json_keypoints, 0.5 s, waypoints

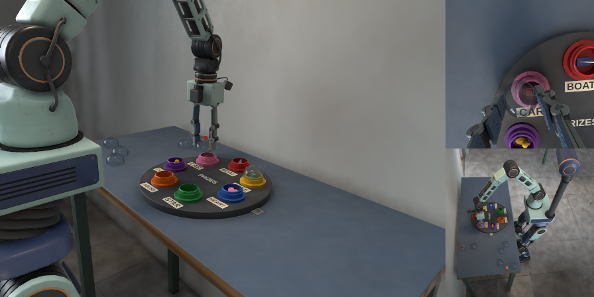R 510 91 80, 0 1 -100, 17 -99 -1, 49. Base. Camera -154 -673 412, 66 68 -33, 73 -69 4
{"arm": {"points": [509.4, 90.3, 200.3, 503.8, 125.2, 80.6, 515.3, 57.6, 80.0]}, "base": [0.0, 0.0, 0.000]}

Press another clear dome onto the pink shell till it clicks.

{"arm": {"points": [507.8, 72.8, 195.1, 503.1, 102.4, 75.1, 513.0, 43.7, 75.0]}, "base": [0.0, 0.1, 0.000]}
